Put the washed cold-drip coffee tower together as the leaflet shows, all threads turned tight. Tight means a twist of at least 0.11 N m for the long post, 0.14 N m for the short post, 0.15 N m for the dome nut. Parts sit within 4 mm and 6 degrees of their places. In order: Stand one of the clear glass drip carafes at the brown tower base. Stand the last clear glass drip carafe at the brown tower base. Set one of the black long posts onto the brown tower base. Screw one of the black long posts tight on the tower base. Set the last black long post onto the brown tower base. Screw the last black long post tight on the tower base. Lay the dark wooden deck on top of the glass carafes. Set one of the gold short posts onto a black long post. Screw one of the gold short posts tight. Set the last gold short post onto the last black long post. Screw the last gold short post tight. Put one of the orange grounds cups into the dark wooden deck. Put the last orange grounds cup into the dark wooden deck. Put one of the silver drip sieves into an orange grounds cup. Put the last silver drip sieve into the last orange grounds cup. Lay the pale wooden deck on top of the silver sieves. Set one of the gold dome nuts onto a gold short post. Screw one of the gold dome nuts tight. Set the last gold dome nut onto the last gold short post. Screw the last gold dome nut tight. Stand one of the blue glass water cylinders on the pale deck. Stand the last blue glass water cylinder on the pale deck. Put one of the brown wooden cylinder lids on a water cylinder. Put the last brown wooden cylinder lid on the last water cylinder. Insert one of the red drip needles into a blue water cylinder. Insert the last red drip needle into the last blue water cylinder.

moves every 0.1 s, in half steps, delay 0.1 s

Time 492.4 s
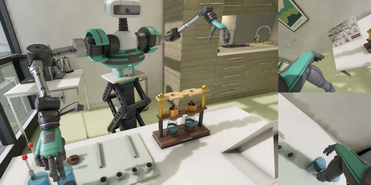C523 R428605348500600500531500405070t515505624i524590626m506589625r490540566l479539560e378524437 L629526526500600500438500578096t515512623i521394624m504394625r487393622l472396602e572516606

hold
hold
R499510502i500499500
R497520503
R497526501
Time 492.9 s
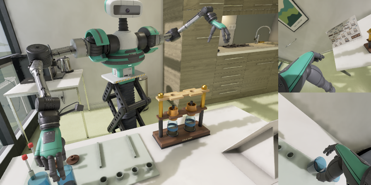C523 R428606348500600500531500405070t515505624i524590626m506589625r490540566l479539560e379524437 L629526526500600500438500578096t515512623i521394624m504394625r487393622l472396602e572516606

R500526500500498500500
R502522501
R500514500
R500506500
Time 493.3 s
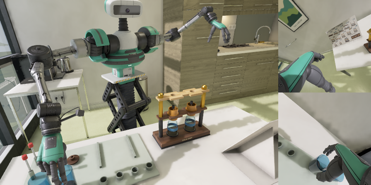C523 R427612348500600500532500405069t515505624i523589626m506589625r490540566l479539560e380526436 L629526526500600500438500578096t515512623i521394624m504394625r487393622l472396602e572516606

hold
hold
Rt500503500i500498500m500497500
Rt500508500i500493500m500492500
Rt500512500i500489500m500488500
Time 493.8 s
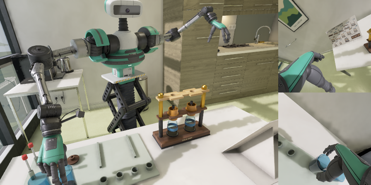C523 R427613348500600500532500405069t515505624i523588626m506589625r490540566l479539560e380526436 L629526526500600500438500578096t515512623i521394624m504394625r487393622l472396602e572516606

Rt500511500i500489500m500489500
Rt500503500i500499500m500499500
Rt501511499i500498500m500497499r500501498l500500498
Rt501519497i499495499m500494498r500500497l500500497
Rt501519497i499493499m500491498r500500497
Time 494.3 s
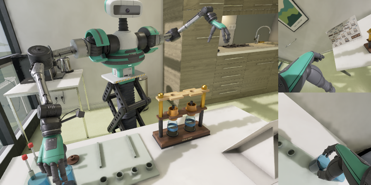C523 R427613348500600500532500405053t515513625i524581626m506581626r490540565l479539559e380526436 L629526526500600500438500578096t515512623i521394624m504394625r487393622l472396602e572516606

Rt501521496i499489498m500488497r500500497l501500497
Rt501520497i499488499m500487497r500500497
Rr500500497l501501498
Rr500500497l500500498
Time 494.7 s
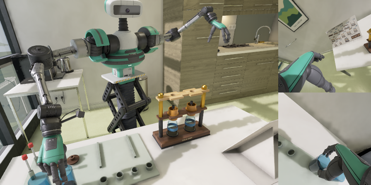C523 R427613348500600500532500405051t515514624i524580625m506580625r490540561l479539555e380526436 L629526526500600500438500578096t515512623i521394624m504394625r487393622l472396602e572516606

hold
Ri499490499r500501497l500500498
hold
R500490500
R500472500r499501499l500501499
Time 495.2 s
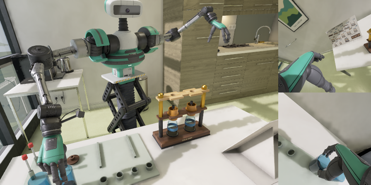C523 R427613348500600500532500405051t515514624i524580626m506580625r491541558l479540553e380526436 L629526526500600500438500578096t515512623i521394624m504394625r487393622l472396602e572516606

R500452500
R500436500
R503422503r500501499l500501499
R507408503
